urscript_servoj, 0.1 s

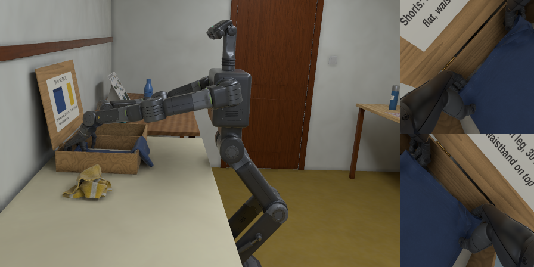R joints 66 8 -54 39 44 -56 11, 686 -114 854, -7 -2 -100, 97 24 -7, 37, tips 15 22 124, 21 72 126, 4 75 125, -12 76 122, -27 74 109. L joints 79 11 -94 39 76 -45 20, 687 111 855, -7 2 -100, -97 24 8, 35, tips 15 -22 125, 21 -72 125, 4 -72 125, -13 -72 122, -27 -74 110. Torso joints 325. Base. Camera 265 1916 1447, -7 -97 -24, -100 6 5
servoj([1.1486, 0.1453, -0.9383, 0.6860, 0.7661, -0.9837, 0.1956]) # right
rq_move(158) # right
set_thumb([0.015, 0.022, 0.124]) # right
set_index([0.021, 0.072, 0.126]) # right
set_middle([0.004, 0.075, 0.125]) # right
set_ring([-0.012, 0.076, 0.122]) # right
set_little([-0.027, 0.074, 0.109]) # right
servoj([1.3709, 0.1958, -1.6487, 0.6734, 1.3352, -0.7791, 0.3519]) # left
rq_move(162) # left
set_thumb([0.015, -0.022, 0.125]) # left
set_index([0.021, -0.072, 0.125]) # left
set_middle([0.004, -0.072, 0.125]) # left
set_ring([-0.013, -0.072, 0.122]) # left
set_little([-0.027, -0.074, 0.110]) # left
set_torso([0.325])
set_base([0.000, 0.000, 0.0000])

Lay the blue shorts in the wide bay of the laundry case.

servoj([1.1519, 0.1440, -0.9375, 0.6831, 0.7679, -0.9833, 0.1907]) # right
rq_move(160) # right
set_thumb([0.015, 0.022, 0.125]) # right
set_index([0.021, 0.072, 0.125]) # right
set_ring([-0.012, 0.073, 0.121]) # right
servoj([1.3708, 0.1966, -1.6493, 0.6757, 1.3341, -0.7791, 0.3535]) # left
set_base([0.000, 0.000, -0.0001])
